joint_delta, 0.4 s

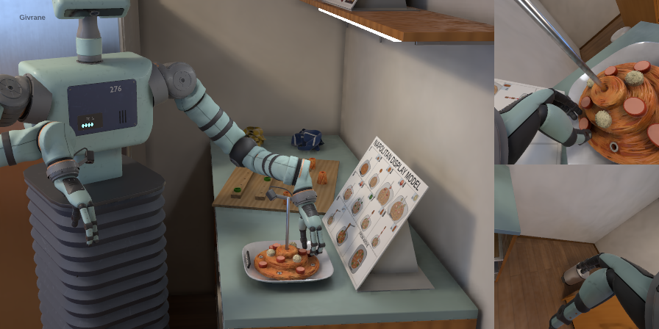R joints 49 67 -46 135 77 -103 105, 420 -204 216, 0 0 -100, 100 0 0, 81, tips 13 -10 103, 18 89 104, 3 90 105. L joints 15 39 -5 93 61 -73 22, 500 357 46, 0 -2 -100, -99 17 -1, 28, tips 13 -19 105, 17 -60 105, 3 -60 105. Torso joints 305. Base. Camera 1555 -619 752, -76 56 -32, 59 81 0

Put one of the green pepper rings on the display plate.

R499500499501498500500500t500500500i500500500 L420558560656566406591499t500500500i500500500m500500501 B500500500
